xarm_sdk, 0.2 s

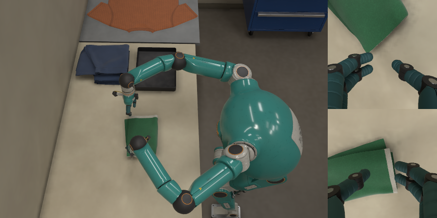R 628 -37 120, -1 -1 -100, 0 -100 1, 40, tips 0 -29 145, 12 28 147, -12 28 147. L 552 219 116, 14 -28 -95, -81 52 -27, 30, tips 0 24 145, 12 -23 146, -12 -23 147. Base. Camera 306 1023 1651, 8 -58 -81, -99 -14 0
right.set_servo_cartesian([628.4, -37.4, 119.9, 179.2, 0.7, -0.3])
right.set_gripper_position(267)
right.move_thumb(0.0, -28.9, 145.5)
right.move_index(11.5, 27.9, 146.7)
right.move_middle(-11.5, 27.9, 146.9)
left.set_servo_cartesian([551.7, 219.4, 115.6, -164.0, -8.6, -125.5])
left.set_gripper_position(204)
left.move_thumb(0.0, 24.2, 145.3)
left.move_index(11.5, -23.1, 146.1)
left.move_middle(-11.5, -23.2, 146.8)
base.move(0.0, 0.0, 0.0)

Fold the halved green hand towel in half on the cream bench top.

right.set_servo_cartesian([634.8, -33.1, 111.6, 179.4, 0.5, 0.4])
right.set_gripper_position(266)
right.move_thumb(0.0, -28.9, 145.4)
right.move_index(11.5, 27.7, 146.6)
right.move_middle(-11.5, 27.7, 146.8)
left.set_servo_cartesian([557.8, 220.1, 106.2, -159.9, -8.9, -133.1])
left.set_gripper_position(206)
left.move_thumb(0.0, 24.5, 145.4)
left.move_index(11.5, -23.4, 146.1)
left.move_middle(-11.5, -23.6, 146.6)
